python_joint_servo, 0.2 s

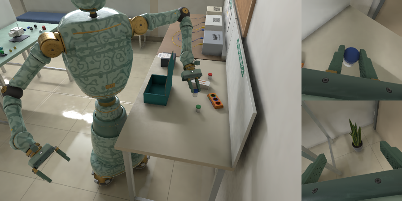R joints 0 53 -9 86 -86 42 -78, 475 -392 56, 66 50 -56, 60 -80 0, 110. L joints 30 97 -64 122 -14 -17 -76, 430 411 175, 79 -21 -57, -26 -96 -1, 29. Torso joints 379. Base. Camera 1186 -287 919, -68 37 -63, 48 88 -2
right.servo_j([-0.006, 0.917, -0.162, 1.509, -1.506, 0.732, -1.356])
right.gripper.move(0.110)
left.servo_j([0.520, 1.686, -1.124, 2.128, -0.236, -0.298, -1.324])
left.gripper.move(0.029)
torso.move(0.379)
base.move(0.000, 0.000, 0.000)

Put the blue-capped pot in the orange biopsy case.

right.servo_j([-0.005, 0.917, -0.163, 1.509, -1.507, 0.732, -1.355])
left.servo_j([0.577, 1.738, -1.259, 2.149, -0.401, -0.422, -1.030])
left.gripper.move(0.000)
